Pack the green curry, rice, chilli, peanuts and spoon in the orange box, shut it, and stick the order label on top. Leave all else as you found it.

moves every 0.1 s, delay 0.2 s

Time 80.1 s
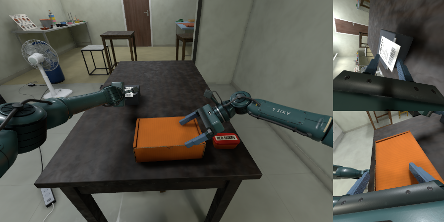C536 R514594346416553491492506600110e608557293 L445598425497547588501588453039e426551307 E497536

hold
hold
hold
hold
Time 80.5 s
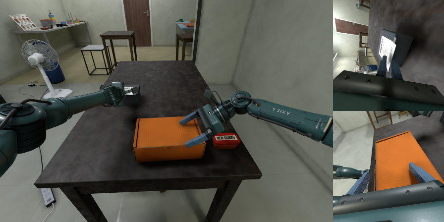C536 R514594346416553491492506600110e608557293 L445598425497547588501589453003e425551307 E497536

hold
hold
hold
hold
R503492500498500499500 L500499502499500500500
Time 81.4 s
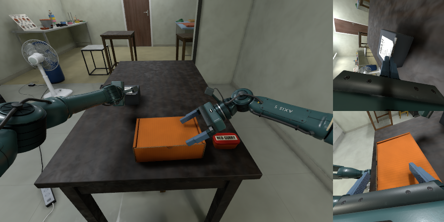C536 R516587349416554491492504600098e608554293 L445594425497547588501588453000e425548307 E497536

R507496530503501497460 L508459486500503499500
R504500519502500498460 L520475479500507498500
R501500507501500499460 L532494471500511496500
R500501501500501500466 L540509466500514495500
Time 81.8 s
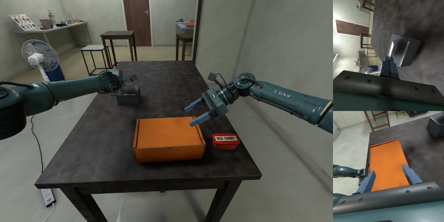C536 R520584361418557494493500600062e602552299 L449579419502547588500588453000e416537305 E497536

L543513463500515495500
R501500500500500500500 L544514460500513496500
R500500500 L541510459500509497500
L537504457e492504496
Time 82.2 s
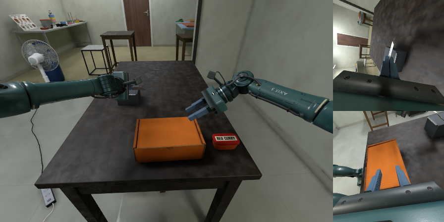C536 R520584361418557494493501600030e602552299 L464583406520547586498588453000e407539301 E497536

L534499455500500500500
L532493453500495502500
L529491452500492502500
L528489452500490502500e516493508
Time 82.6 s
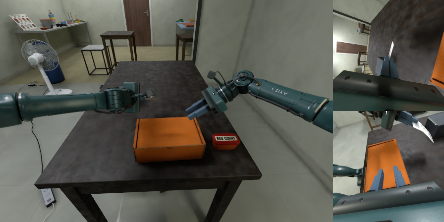C536 R520584361418557494493500600028e602552299 L480583385522546586497588453000e405540300 E497536

L528489451499490503500e525488511
L528489450499489503500
L527490451499489503500
L527491452499490503500
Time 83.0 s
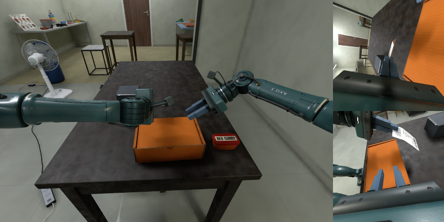C536 R520584361418557494493500600028e602552299 L490579367510547588500588453000e414537304 E497536

L525494455499491503500e544488510
L518506468500493502500e539486506
L510520484500496501500e528490503
L504531495e519498502
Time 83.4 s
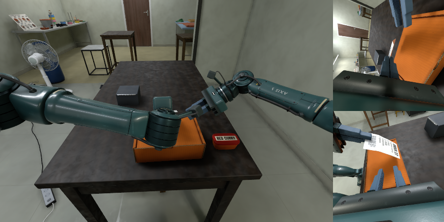C536 R520584361418557494493500600028e602552299 L500575348497547588503588453000e430532308 E497536

L501534498e513503502
L500532499e513502501
L500527500e511503501
L500518501e507507501
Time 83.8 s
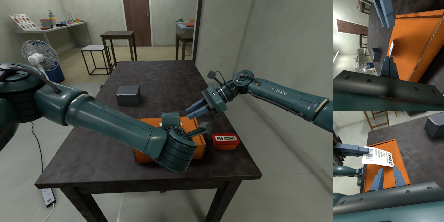C536 R520584361418557494493500600028e602552299 L501589345494547588504588453000e437532308 E497536

L500512500
L500506500
hold
hold
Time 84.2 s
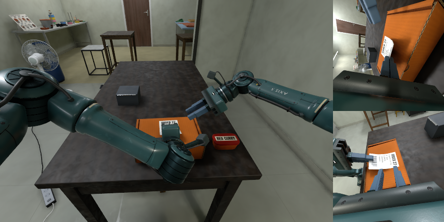C536 R520584361418557494493500600028e602552299 L501595345494547588504588453000e439535309 E497536

hold
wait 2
L500499499
hold
hold
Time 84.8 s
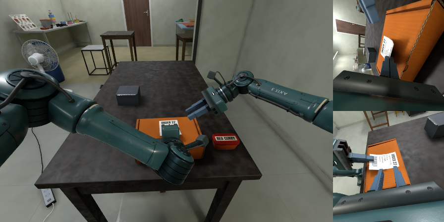C536 R520584361418557494493500600028e602552299 L501595345494548588504588453000e439535309 E497536

hold
R489504500
R476509500
R461514499
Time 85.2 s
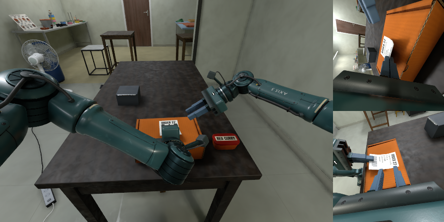C536 R517585361418557494493500600028e601552299 L501595345494548588504588453000e438534309 E497536

R455517499
R465519499
R482519500
R495515500
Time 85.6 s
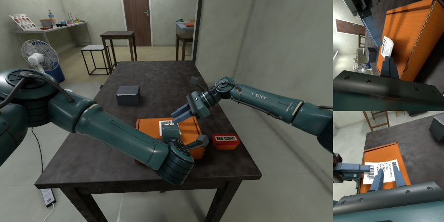C536 R502591361418557494493501600028e593555304 L501595345494548588504588453000e439534309 E497536

R498511500
R500507500 L500499500
hold
hold
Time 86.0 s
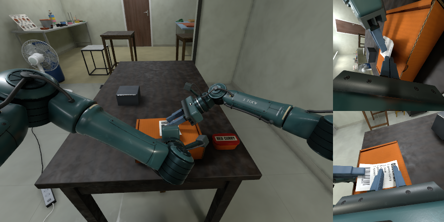C536 R501594361418556494493500600027e591558304 L501595345494548588503588452000e439535309 E497536

L500498500501500500514
L500498501
R501505499 L500497501
L500497499
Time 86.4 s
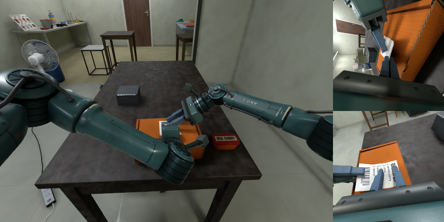C536 R500595361417556494493500600028e591558304 L501594345494547588503588453011e439534309 E497536

L500495496
R501504499 L501494493
L501491486
L501487478e506485498
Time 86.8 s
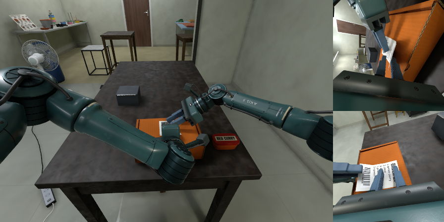C536 R500595361418556494493500600028e592558304 L501592344494547588503588453014e438533309 E497536

L496481472e507470495
R502503499 L490476470e503461492
R502503494 L482470470e494460489
R502503487 L478468473499500500540e488457484
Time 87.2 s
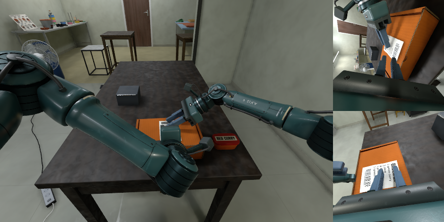C536 R501595361418556494493500600028e592558304 L498583331495547588503588453014e440523307 E497536

R502503479 L478471483499500500540e482464484
R502503473 L483477492500499500540
R502503474 L490489499500499500533
R502502480
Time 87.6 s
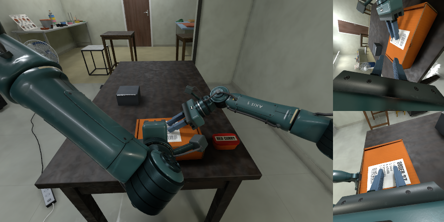C536 R501595353418557495493500600028e597557301 L491573325494547588503588453036e434509301 E497536

R502502493
R501502506 L500500500
R499502518
R498502526
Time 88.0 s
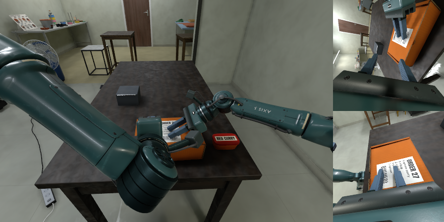C536 R501595351418557494493500600028e600557299 L490572325494547588503588453060e433509301 E497536

R498502528
R499502525
R500501516
R501497507e496494503
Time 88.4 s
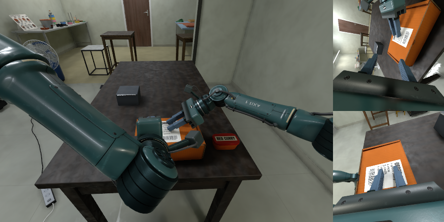C536 R501595361418557494493500600028e592558304 L490572325494547588504588453060e433508301 E497536

R503484501
R506468501500500500532
R516458501
R526458502
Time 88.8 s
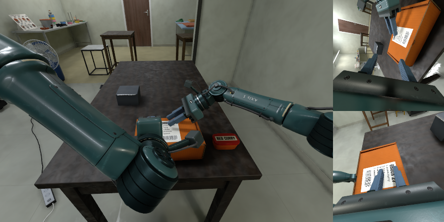C536 R502588362418557494493500600028e592554305 L490572325494547588504588453060e433508301 E497536

R528464502
R521474501500500500500
R511486501
hold
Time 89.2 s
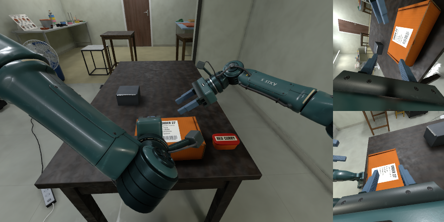C536 R512574363418557494493500600060e597548302 L490572325494547588504588453060e433508301 E497536

hold
hold
hold
hold
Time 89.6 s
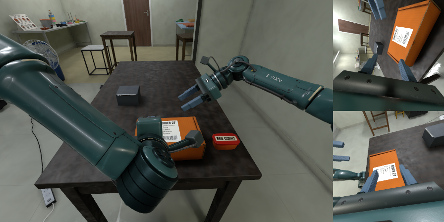C536 R513572363418557494493500600060e598547302 L490572325494547588504588453060e433508301 E497536

hold
hold
hold
hold
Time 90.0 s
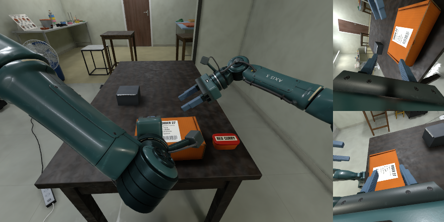C536 R513572363418557494493500600060e598547302 L490572325494547588504588453060e433508301 E497536

hold
hold
hold
hold
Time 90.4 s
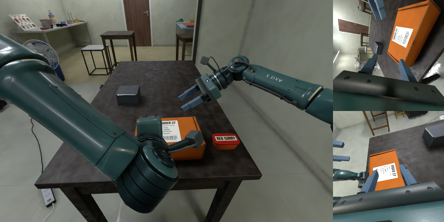C536 R513572363418557494493500600060e598547302 L490572325494547588504588453060e433508301 E497536

done
